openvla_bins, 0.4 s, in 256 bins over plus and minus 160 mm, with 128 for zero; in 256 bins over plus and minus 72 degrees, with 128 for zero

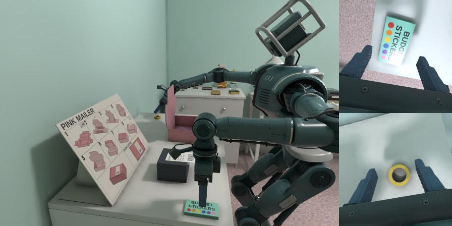R -84 -19 1456, -59 74 33, 17 -29 94, 66. L 99 233 636, 2 95 30, 17 -30 94, 78. Base. Camera 483, -1 -95 -30

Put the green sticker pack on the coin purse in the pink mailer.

128 128 128 128 128 128 153 128 132 129 129 130 129 180 128 128 128
